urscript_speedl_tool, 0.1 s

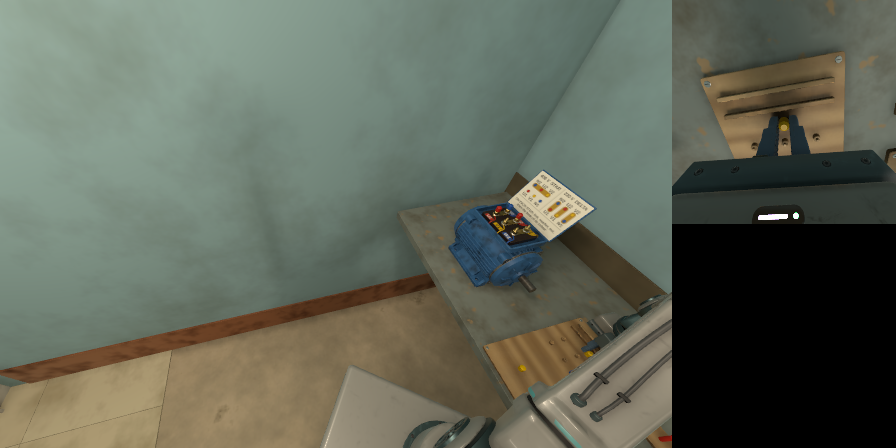R 674 734 227, 0 100 0, 16 0 -99, 13. Base. Camera 750, 0 73 69, 100 0 0

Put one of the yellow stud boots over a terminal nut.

speedl(in_tool([0.002, -0.002, -0.067, 0.00, 0.00, 0.00]), a=5)
rq_move(255)
set_base([0.000, 0.000, 0.00])
